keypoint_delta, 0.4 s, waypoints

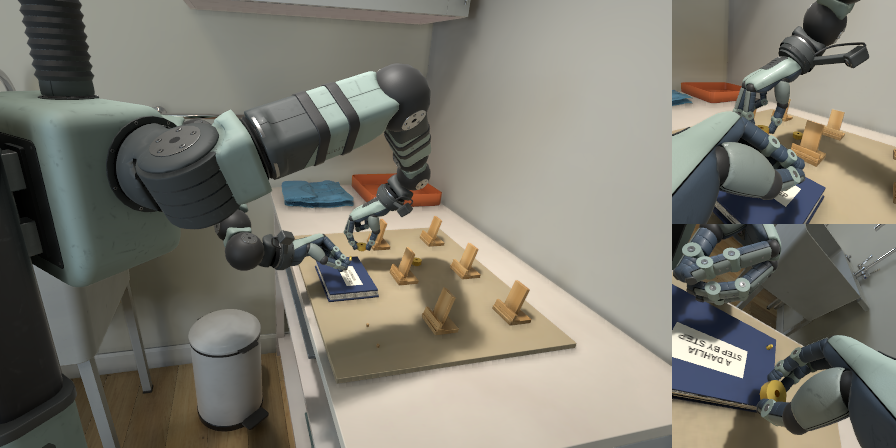R 75 392 834, 0 100 0, -96 0 27, 16, tips 13 24 104, 20 52 105, 5 54 105, -9 36 47. L 32 383 723, 87 46 -16, -29 23 -93, 0, tips 12 -33 104, 18 -40 105, 3 -41 105, -10 -42 102. Base. Camera 472, 2 38 92, 100 -4 0

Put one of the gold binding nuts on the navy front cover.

R478512517486499507514499493t501516495i499493498m500492497r500500500 L500500500t501496499i500500500m500501500r500500500 B500500500
